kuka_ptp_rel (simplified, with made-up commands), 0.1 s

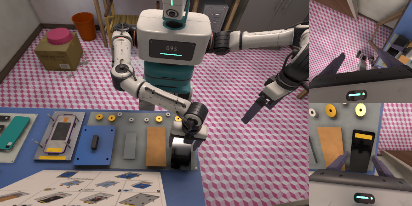R joints 92 -9 -90 58 92 -92 -112, 491 91 41, 0 -1 -100, 3 100 -1, 96. L joints 146 62 -125 102 -63 102 -110, 399 354 216, 0 0 -100, 58 -82 0, 128. Torso joints 389. Base. Camera 797 -23 743, -60 -4 -80, -10 99 3

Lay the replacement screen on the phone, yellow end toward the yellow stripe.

; hold
